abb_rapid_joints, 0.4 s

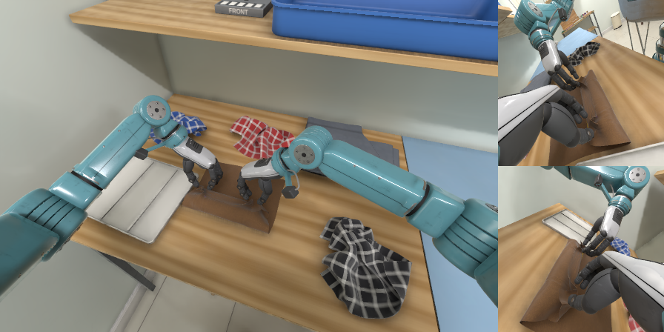R joints 68 16 -73 84 71 -59 -5, 481 49 830, -15 3 -99, 38 93 -3, 23, tips 15 28 124, 21 65 125, 4 66 125. L joints 51 28 -32 77 77 -93 -58, 504 191 830, -15 2 -99, -5 100 3, 22, tips 15 -28 124, 21 -65 126, 4 -65 125. Torso joints 271. Base. Head 9 49. Camera 160 12 1323, 65 10 -75, 15 -99 0
T_ROB_R: MoveAbsJ [67.5,15.6,-72.8,84.0,70.5,-59.3,-5.1], vmax, fine, tool0;
T_ROB_R: g_MoveTo 22.6;
T_ROB_R: Set_thumb [15.2,27.9,124.0];
T_ROB_R: Set_index [21.0,65.4,125.0];
T_ROB_R: Set_middle [4.3,65.5,125.0];
T_ROB_L: MoveAbsJ [51.2,28.4,-32.1,76.5,77.4,-93.3,-58.5], vmax, fine, tool0;
T_ROB_L: g_MoveTo 22.0;
T_ROB_L: Set_thumb [15.4,-28.1,124.3];
T_ROB_L: Set_index [21.2,-65.2,125.6];
T_ROB_L: Set_middle [4.3,-65.1,125.4];
Set_torso [271.0];
Set_base [0.0,0.0,0.0];
Set_head [8.7,48.8];

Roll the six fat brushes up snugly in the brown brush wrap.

T_ROB_R: MoveAbsJ [67.6,15.6,-72.6,83.5,70.9,-59.3,-5.7], vmax, fine, tool0;
T_ROB_R: g_MoveTo 32.2;
T_ROB_R: Set_thumb [15.2,21.2,124.1];
T_ROB_R: Set_index [21.0,72.4,124.9];
T_ROB_R: Set_middle [4.3,72.5,125.0];
T_ROB_L: MoveAbsJ [51.7,28.2,-32.2,75.9,77.3,-93.4,-58.6], vmax, fine, tool0;
T_ROB_L: g_MoveTo 30.0;
T_ROB_L: Set_thumb [15.4,-22.6,124.3];
T_ROB_L: Set_index [21.2,-71.2,125.6];
T_ROB_L: Set_middle [4.3,-71.1,125.4];
Set_base [-0.1,0.0,0.0];
